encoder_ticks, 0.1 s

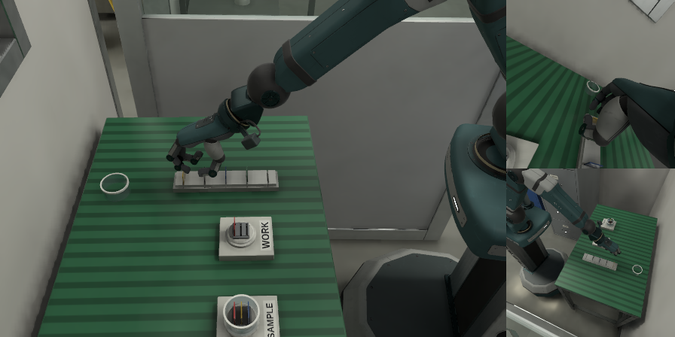R joints -10 27 106 3 16, 657 134 78, 10 18 -98, 100 -3 9, 5, tips 18 32 107, 18 62 108, 7 44 74. Torso joints 517. Base. Camera 455 721 713, 10 -70 -71, -99 -16 1
1929,2358,3256,2083,2225,5,18,32,107,18,62,108,7,44,74,517,0,0,2048

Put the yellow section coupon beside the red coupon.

1965,2410,3192,2100,2198,5,18,32,106,18,63,108,7,44,74,517,0,0,2048
